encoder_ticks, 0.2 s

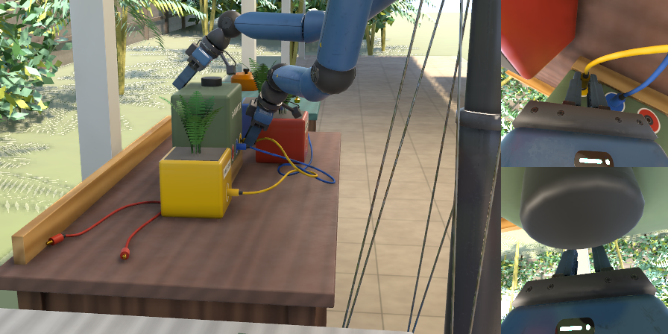R joints -22 46 46 10 -51 -15, 762 98 1070, 56 37 -74, -56 83 0, 30. L joints -29 16 72 -16 -59 73, 593 -12 912, 54 -3 -84, -52 78 -36, 16. Torso joints 825. Base. Camera -719 1469 1361, 64 -72 -26, -75 -66 -1
1792,2569,2572,2159,1471,1880,30,1714,2230,2862,1864,1380,2875,16,825,0,0,2048

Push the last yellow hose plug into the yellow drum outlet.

1794,2565,2560,2161,1468,1877,30,1724,2243,2843,1854,1389,2876,0,825,0,0,2048
